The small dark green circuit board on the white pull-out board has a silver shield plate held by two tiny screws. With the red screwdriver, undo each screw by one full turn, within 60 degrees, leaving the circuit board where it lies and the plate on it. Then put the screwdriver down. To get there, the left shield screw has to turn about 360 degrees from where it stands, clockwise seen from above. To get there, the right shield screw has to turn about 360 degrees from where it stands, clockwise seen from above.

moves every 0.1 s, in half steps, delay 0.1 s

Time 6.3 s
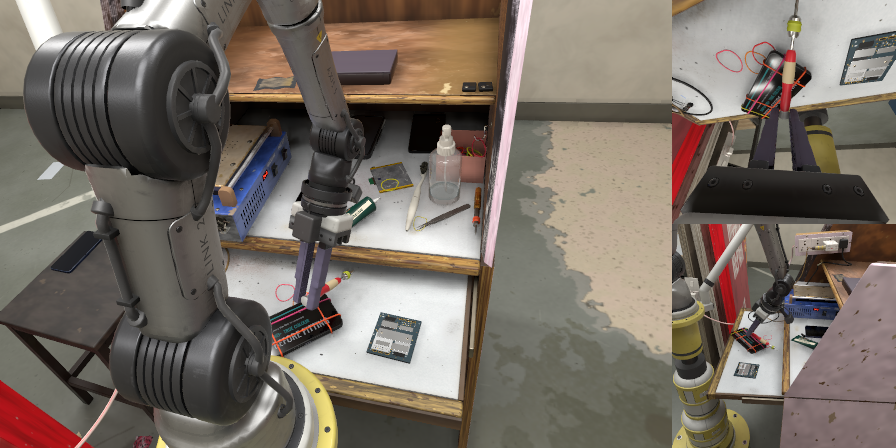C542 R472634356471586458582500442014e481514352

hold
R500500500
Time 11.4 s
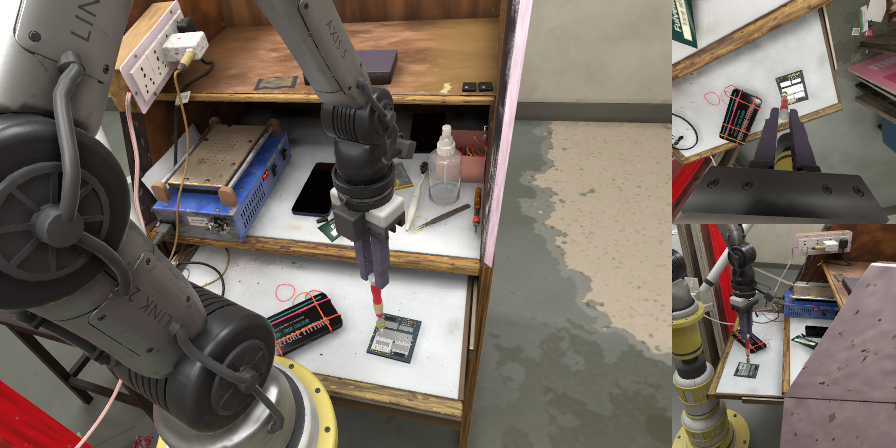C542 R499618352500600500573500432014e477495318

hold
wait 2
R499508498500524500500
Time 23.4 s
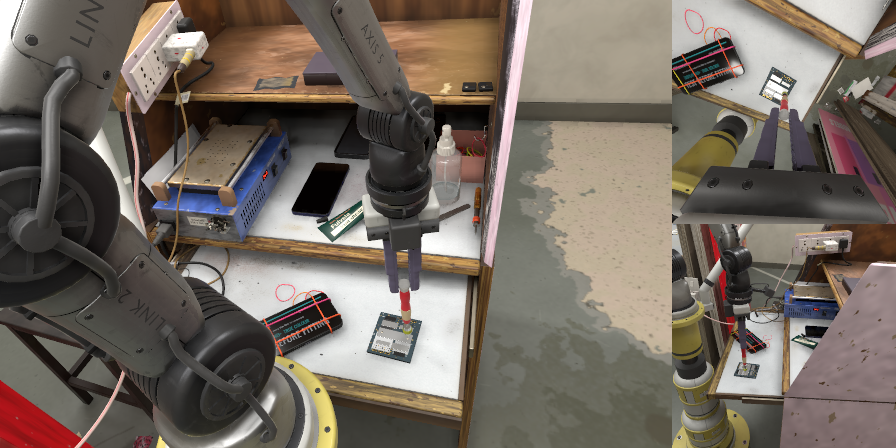C542 R508618348501600500600499495014e481495317

R497508499500562500500
R497508499500534500500
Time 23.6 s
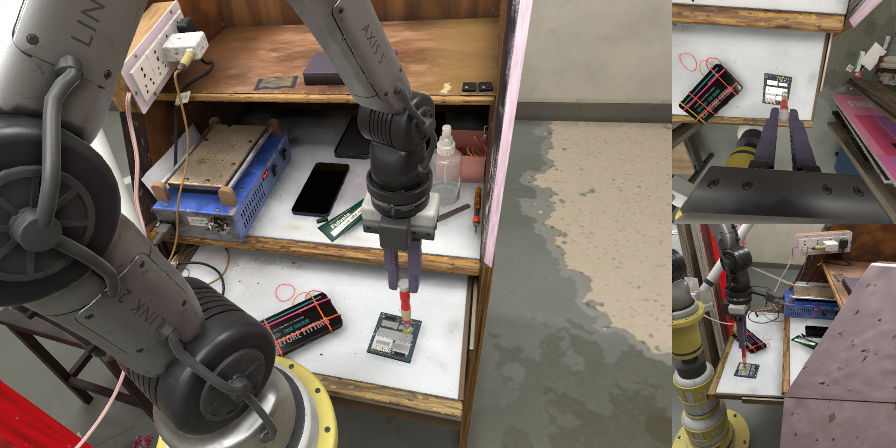C542 R508618348500600500593500463014e481495317

hold
hold
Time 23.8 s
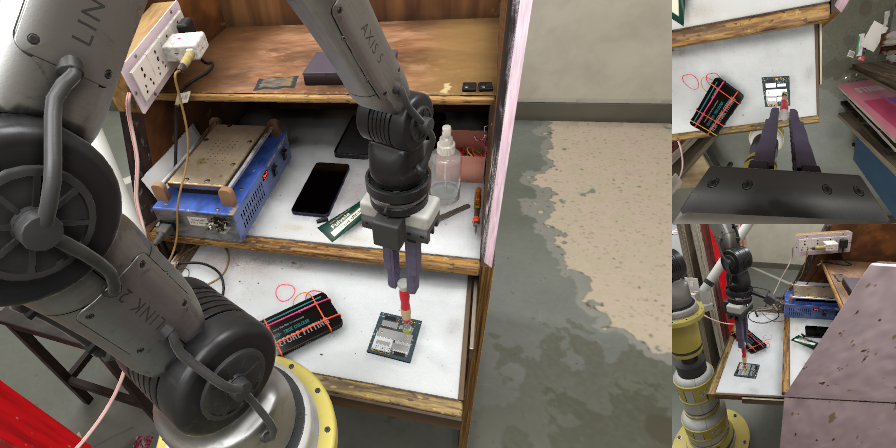C542 R508618348501600500587499451014e481495317

R498498497
R498486497
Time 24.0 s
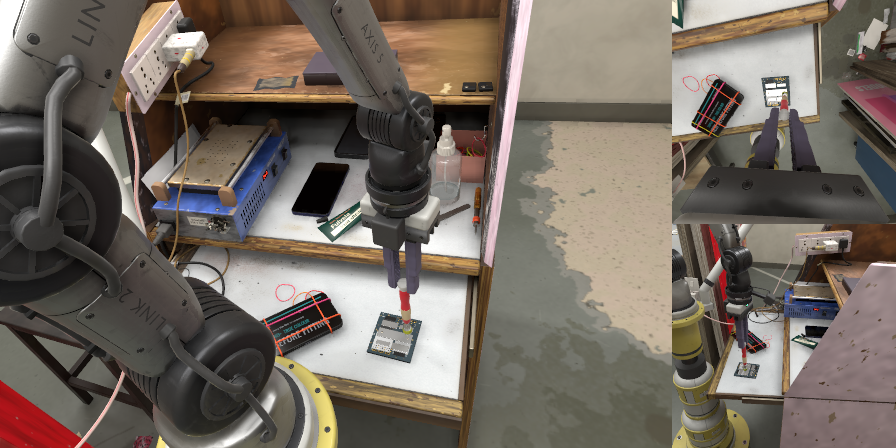C542 R508618348501600500587499450014e481495317

R503478501503500501500
R509480503508496497500
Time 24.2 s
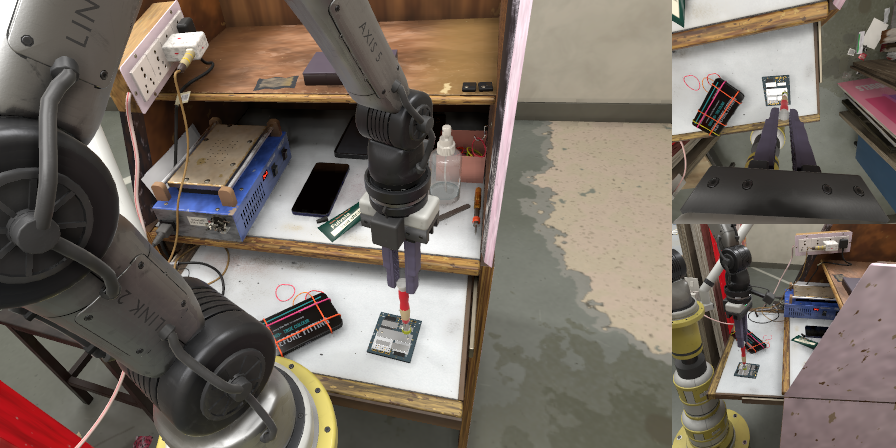C542 R508617348501600500587500450014e480495316

R519494507517490493500
R526506509523484491500
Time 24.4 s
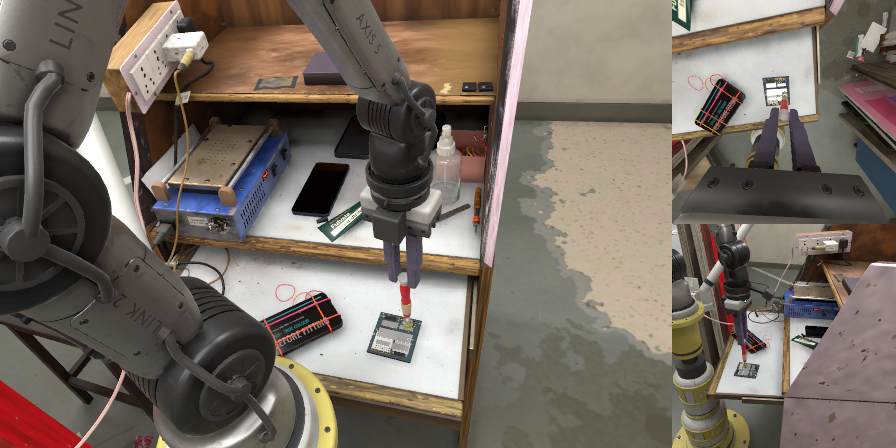C542 R509615348501600503587500451014e479494313

R527514508527482489500
R529514507527484486500
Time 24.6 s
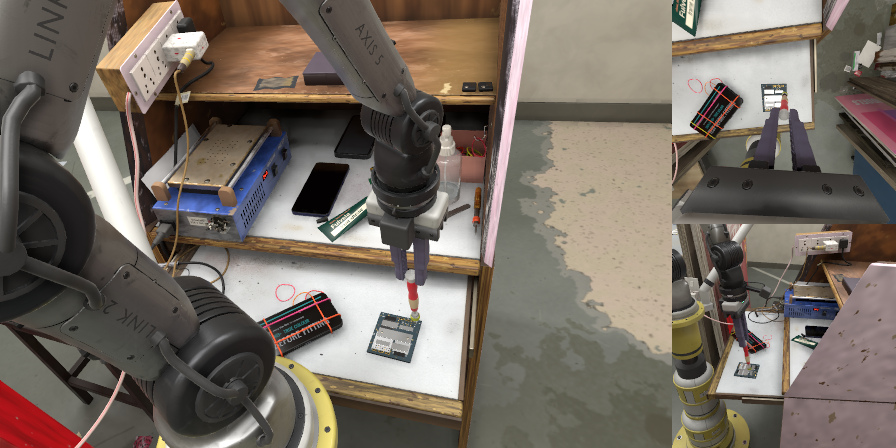C542 R512615349504599512590502457014e479494311

R532514508525484488500
R529516507525482488500
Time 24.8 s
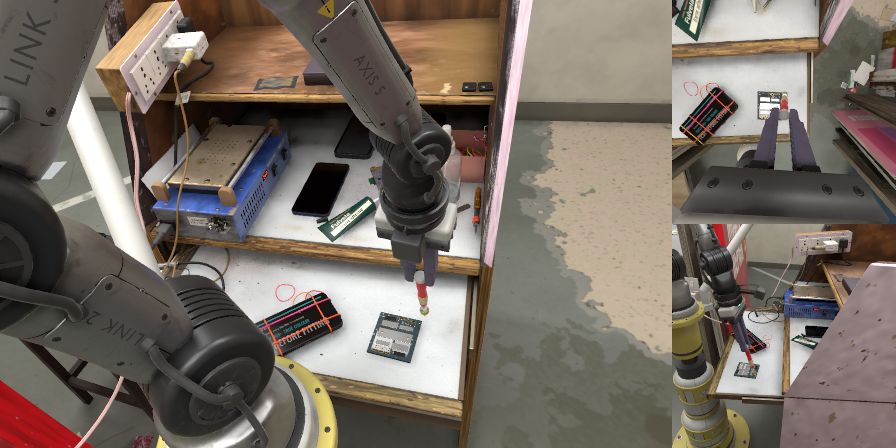C542 R515617350508597523593502462014e478497308

R522524500527484489500
R513534491520488491500
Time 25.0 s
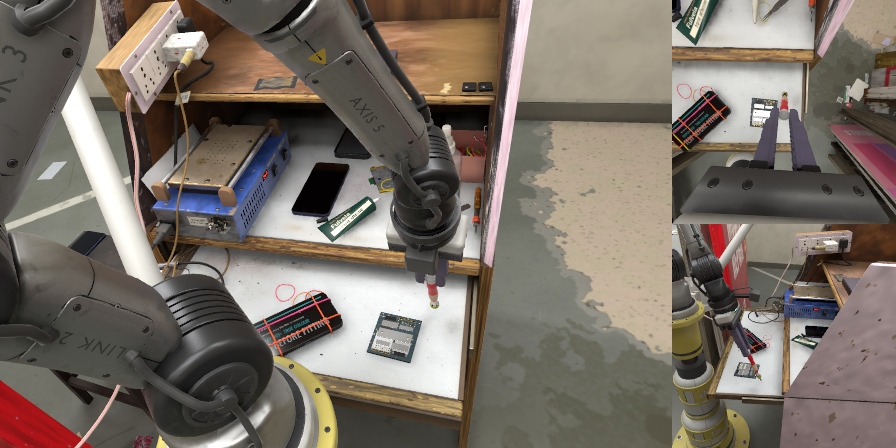C542 R518619351510594533595501468014e475502305

R501544473501494497500e513526501
R489550455479498505500e547492523
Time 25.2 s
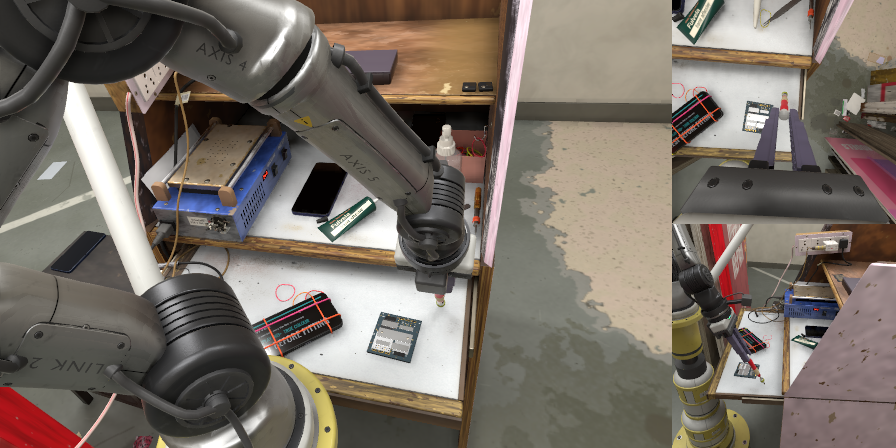C542 R520622350511590542596501473014e472510301

R484558448468498510500
R486562454465500509500
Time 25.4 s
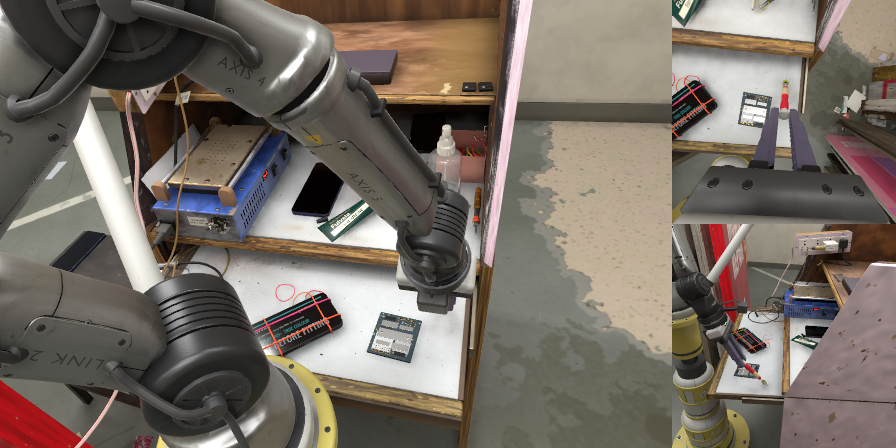C542 R519628345510593536596500473015e476509304

R488562465468500507500
R492558474473500506500
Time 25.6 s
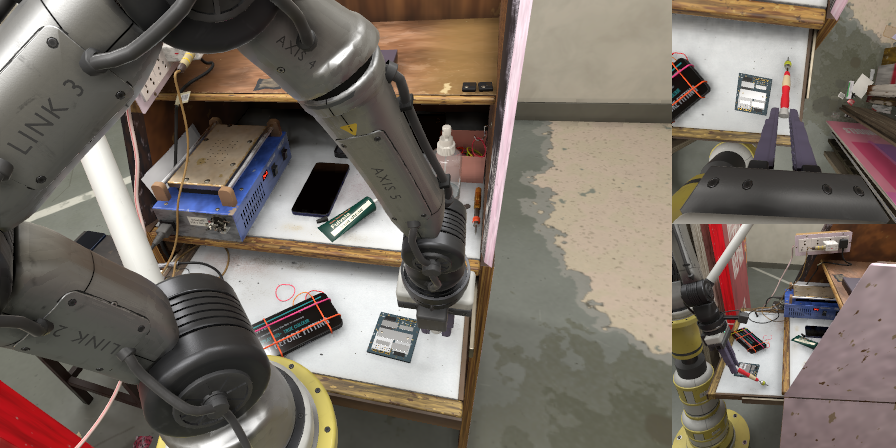C542 R517635340506597523596500473015e485508309

R495550482476500507500
R495544486480500506500
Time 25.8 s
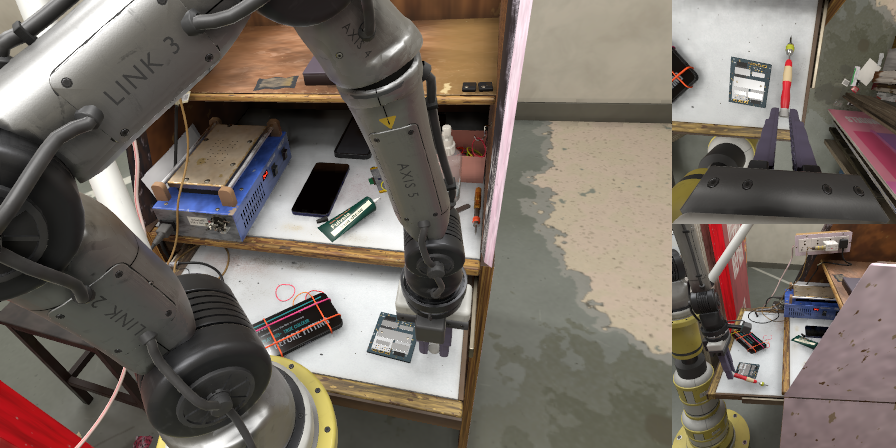C542 R517641337504599513596500473015e494510316

R496534491485500506500
R498522494489500502500
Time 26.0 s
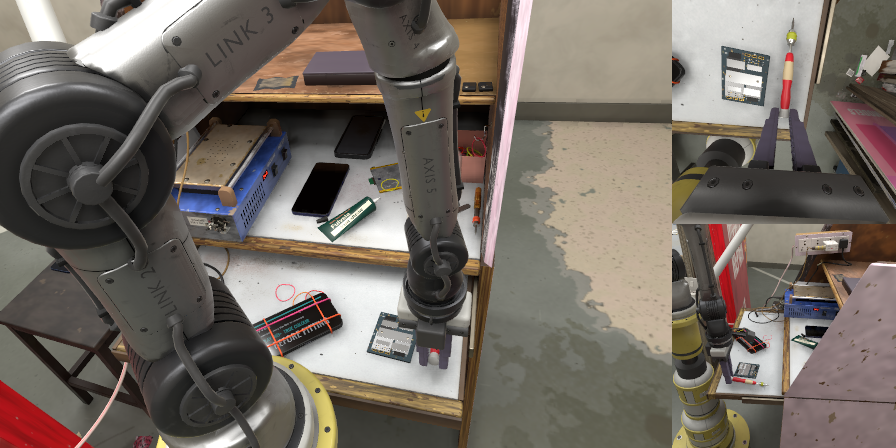C542 R516646335502600505596500473015e503512324

R499512498494500502500
hold
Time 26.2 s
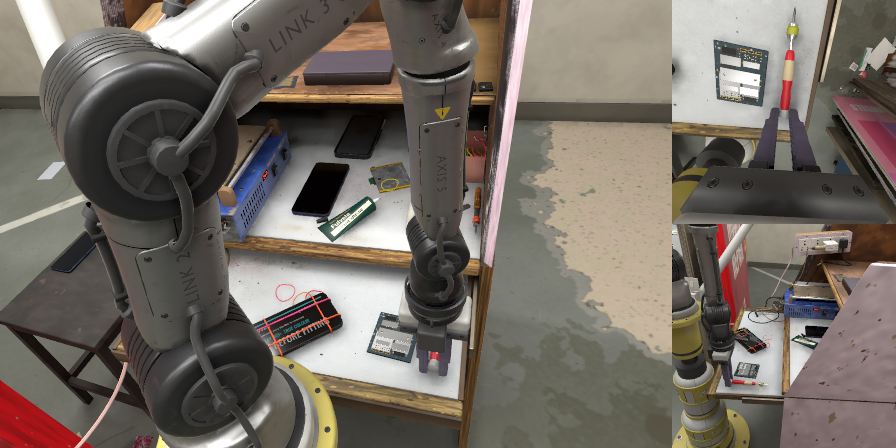C542 R516648335501600501596500473014e509513329

R499502498
hold
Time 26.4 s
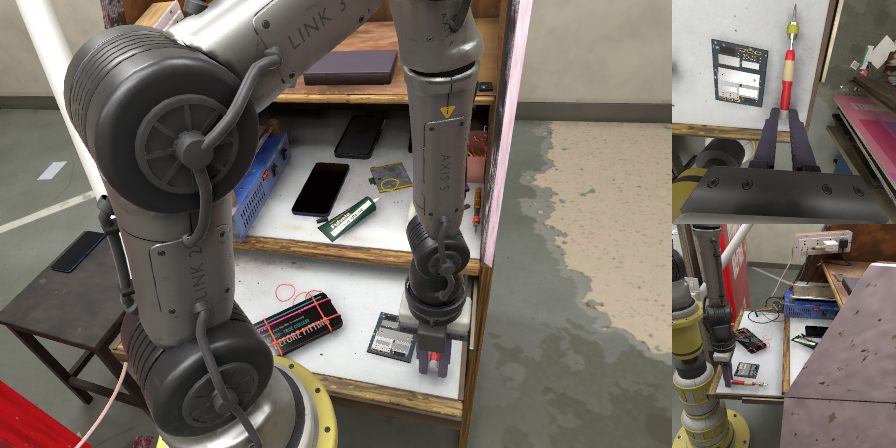C542 R516649335500600500596500473014e510513330

hold
R500500500500500500515
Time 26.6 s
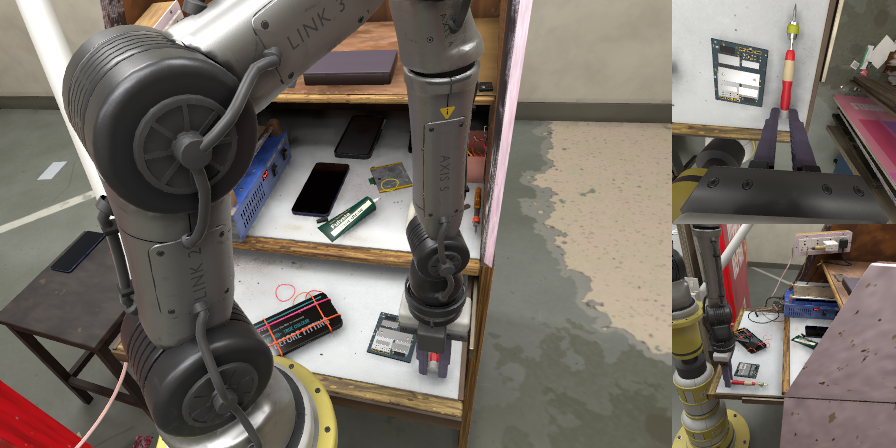C542 R516649335500600500596500473014e510513330

hold
hold
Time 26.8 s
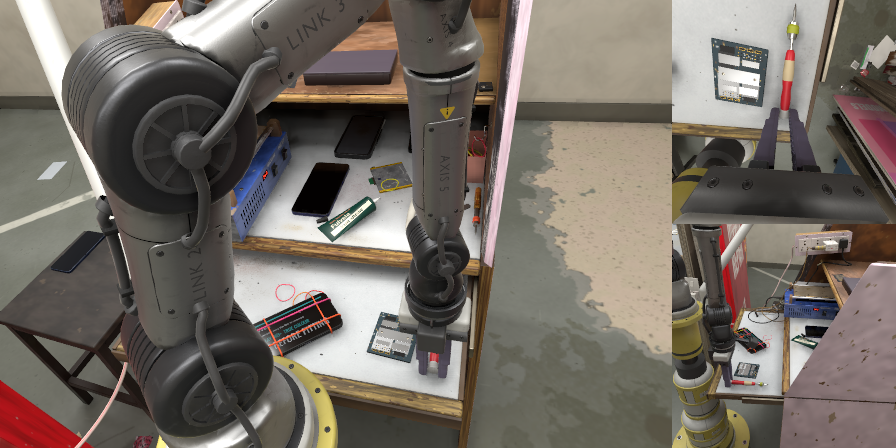C542 R516649335500600500596500473017e510513330

hold
R500494500500500500503
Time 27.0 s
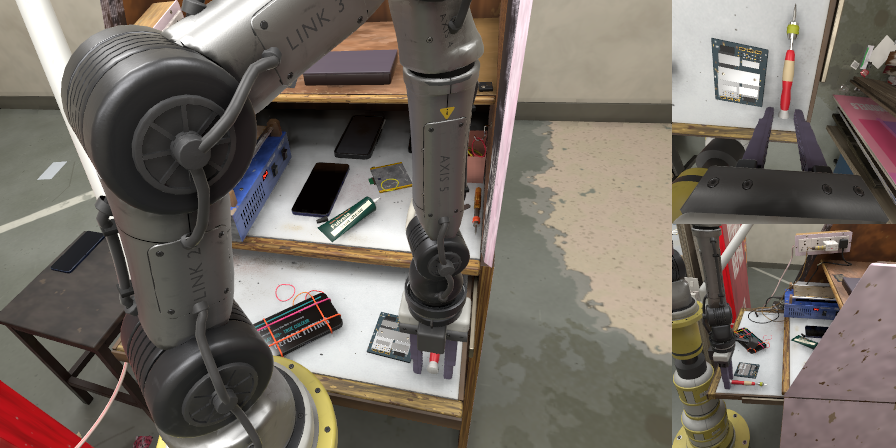C542 R516649335500600500596500473029e510513330

R500480500
R500466500500500500505
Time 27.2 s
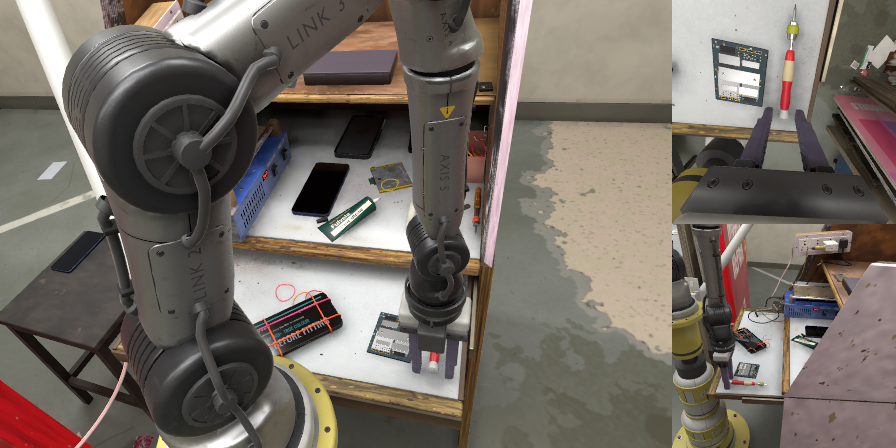C542 R516648335500600500596500473032e510513330

R500454500
R500450500500500500506
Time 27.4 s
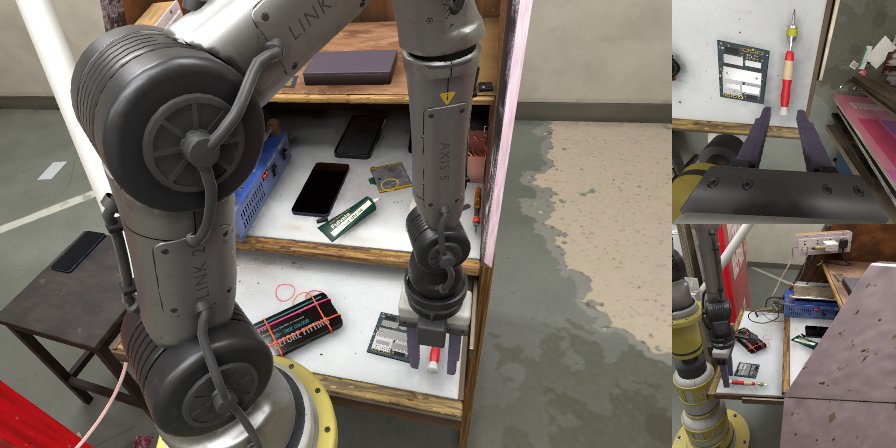C542 R516644335500600500596500473037e510509330

R500462500
R500474500
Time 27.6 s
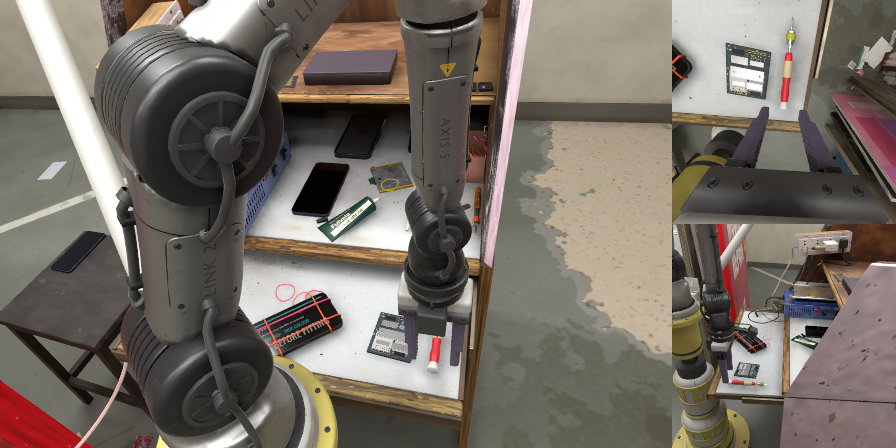C542 R516639335500600500596500473043e509503330

R500480500
R500482500
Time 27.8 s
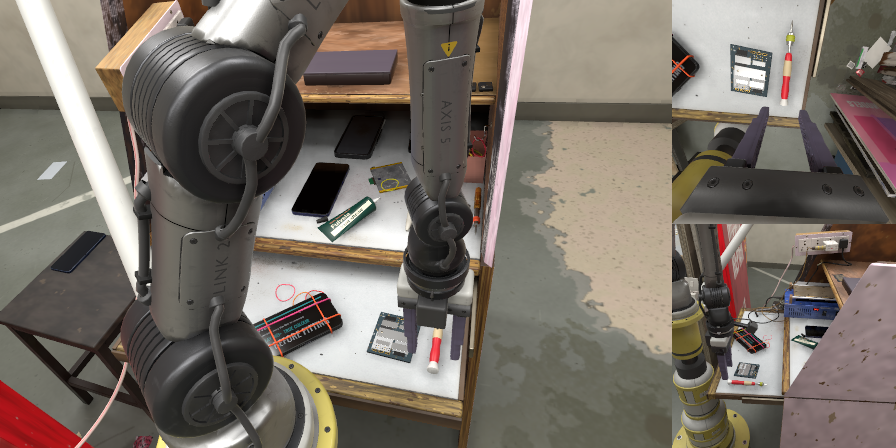C542 R516636335500600500596500473043e509500330

R498482501
R498482501
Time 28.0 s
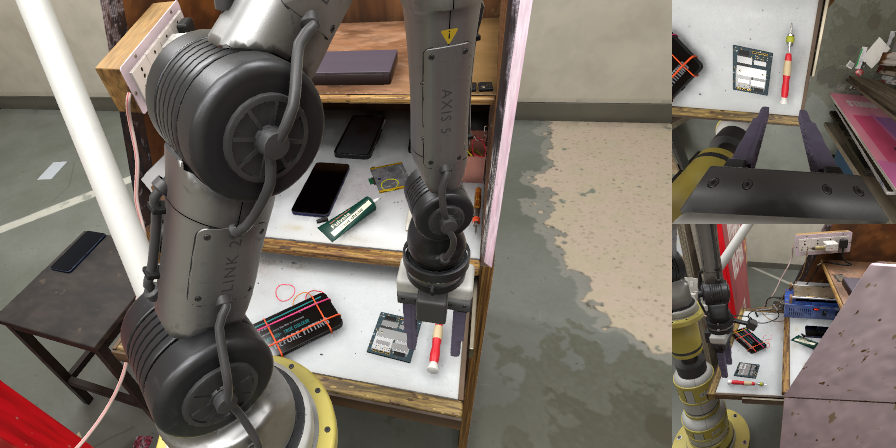C542 R516633335500600500596500473043e509498330

R502480499
R502480499
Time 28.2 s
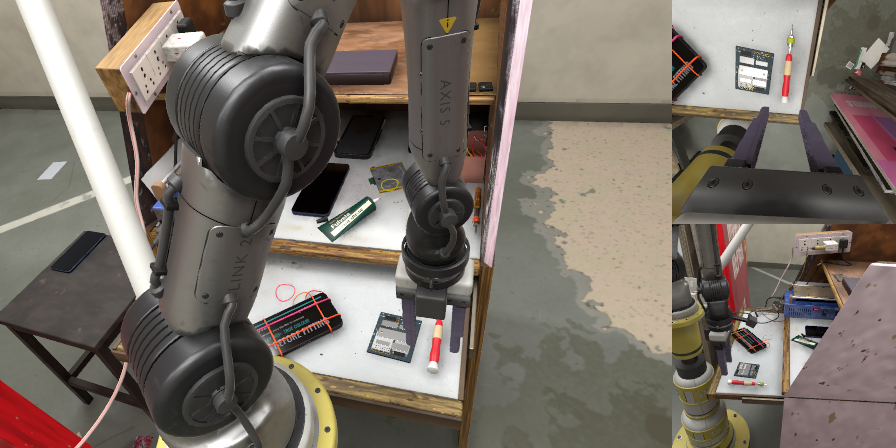C542 R516631335500600501596500473043e508496329

R500474500497500499505
R501458502
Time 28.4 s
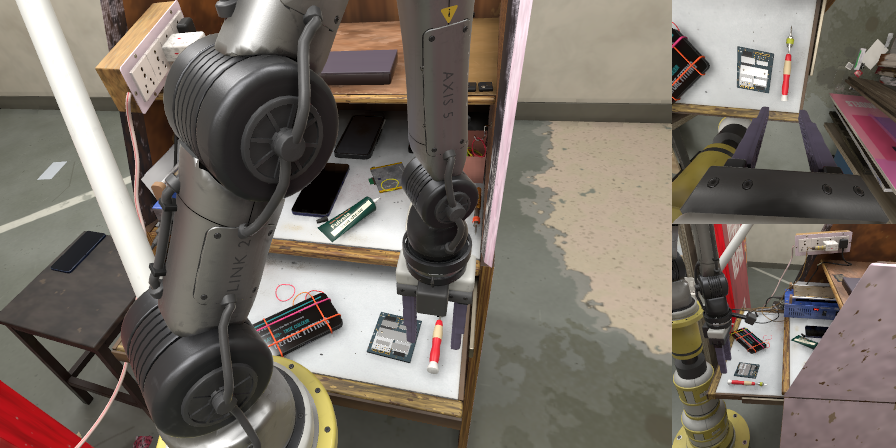C542 R516629334500600501596501473043e507494327

R502450499498500501506
R500462500e456478467
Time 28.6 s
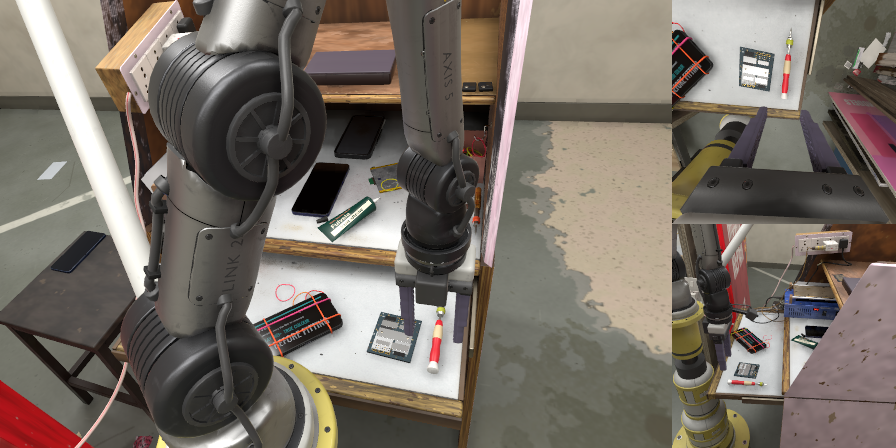C542 R516625335501600500596500474048e502491324

R500476500500500500500
hold
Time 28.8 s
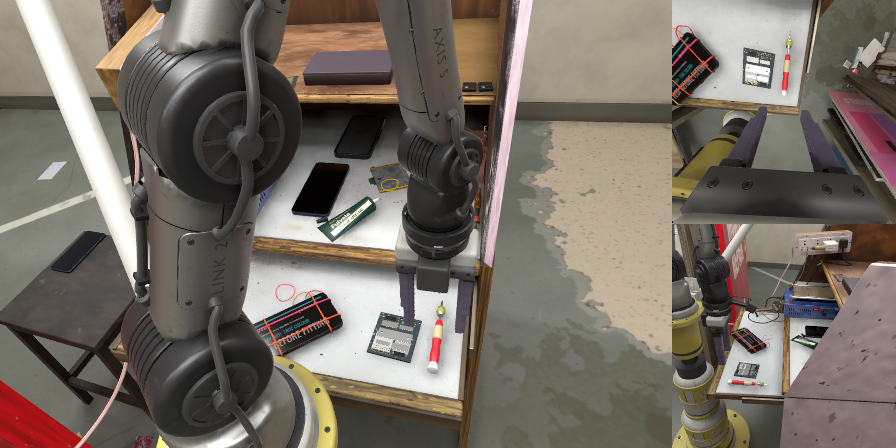C542 R516620335500600500596500474049e497488321

R500498500
hold
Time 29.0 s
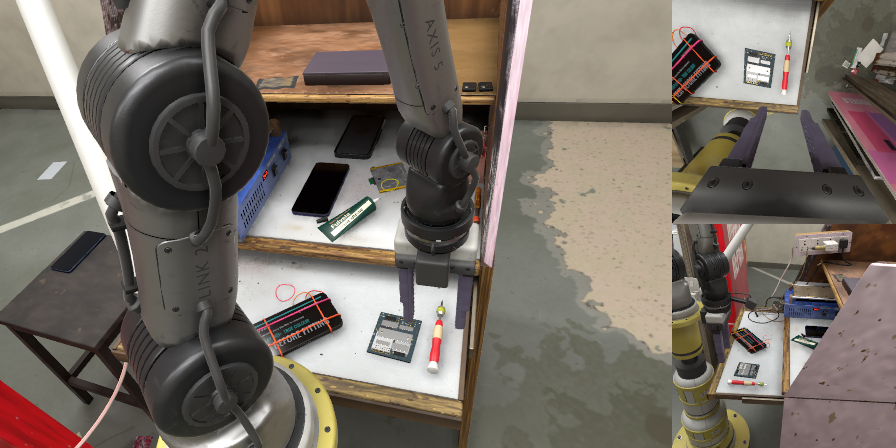C542 R516619334500600500596500474049e495488319

hold
hold
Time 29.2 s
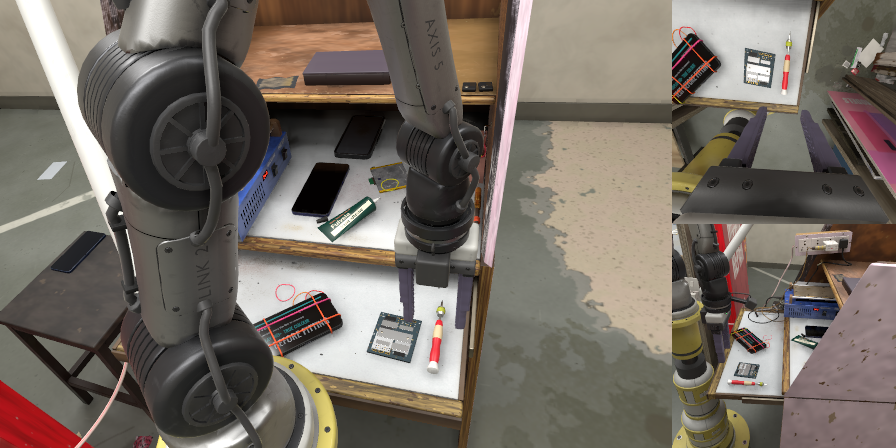C542 R516619334500600500596500474049e495488319

hold
hold
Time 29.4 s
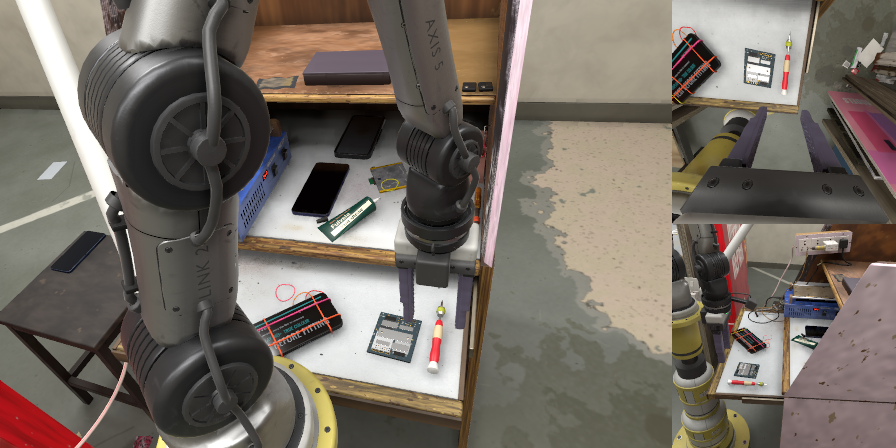C542 R516619334500600500596500474049e495488319

hold
hold
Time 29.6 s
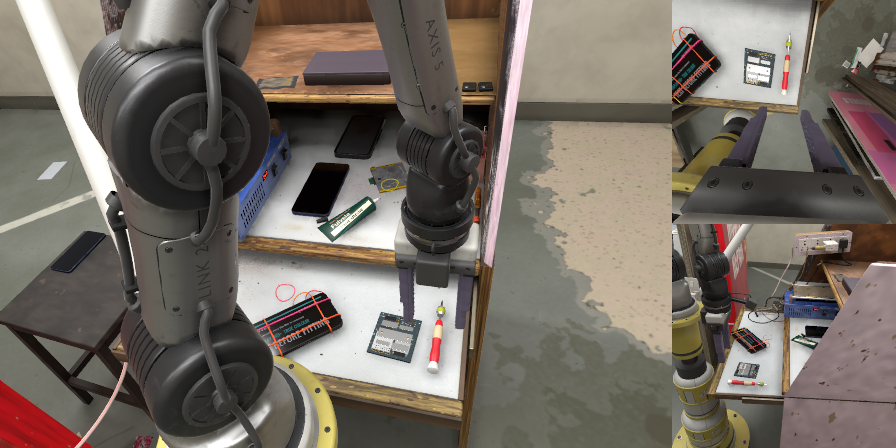C542 R516619334500600500596500474049e495488320

hold
hold
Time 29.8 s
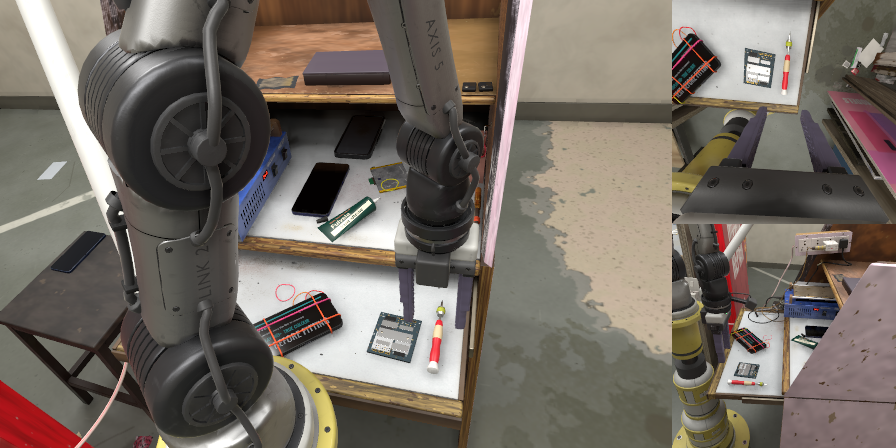C542 R516619334500600500596500474049e495488320

done
